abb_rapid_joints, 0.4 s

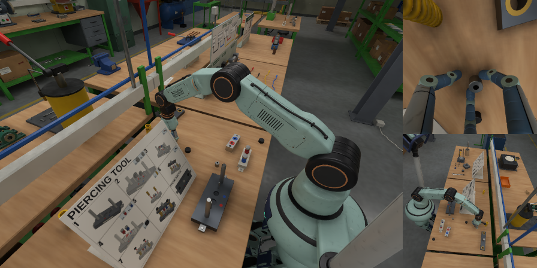R joints 14 57 63 2 54 126, 619 -160 15, 1 0 -100, -78 -62 0, 37, tips 0 -26 147, 23 15 147, -22 14 146. Torso joints 302. Base. Camera 212 471 704, 26 -71 -66, -93 -37 4
MoveAbsJ [14.1,57.2,62.8,1.7,53.9,126.5], vmax, fine, tool0;
g_MoveTo 37.3;
Set_thumb [0.0,-26.1,146.7];
Set_index [23.0,14.5,146.6];
Set_middle [-22.3,14.5,146.4];
Set_torso [302.4];
Set_base [0.0,0.0,0.0];

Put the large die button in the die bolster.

MoveAbsJ [14.0,57.0,62.8,1.7,54.1,126.5], vmax, fine, tool0;
g_MoveTo 47.6;
Set_thumb [0.0,-31.1,146.7];
Set_index [27.0,15.5,146.6];
Set_middle [-27.9,16.5,146.9];
Set_base [-0.1,0.0,0.0];
